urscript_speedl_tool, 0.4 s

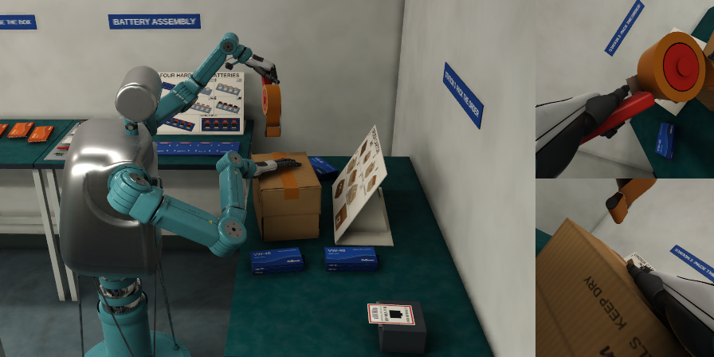R 16 925 1801, 38 90 22, 79 -43 44, 32, tips 56 104 74, 27 147 91, 4 154 101. L -2 682 2147, 24 96 15, -96 22 17, 0, tips 65 -96 79, 22 -44 78, 5 -44 70. Base. Camera 1066, -1 45 90, 100 1 0

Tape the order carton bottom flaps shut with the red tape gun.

speedl(in_tool([0.000, 0.000, 0.000, 0.00, 0.00, 0.00]), a=5) # right
rq_move(214) # right
set_thumb([0.001, 0.001, -0.002]) # right
set_index([0.001, -0.004, 0.007]) # right
set_middle([0.002, -0.001, 0.003]) # right
speedl(in_tool([0.157, -0.112, -0.091, 0.02, -0.32, 0.18]), a=5) # left
rq_move(255) # left
set_thumb([0.000, 0.000, 0.000]) # left
set_index([0.000, 0.000, 0.000]) # left
set_middle([-0.002, 0.003, -0.001]) # left
set_base([0.000, 0.000, 0.000])
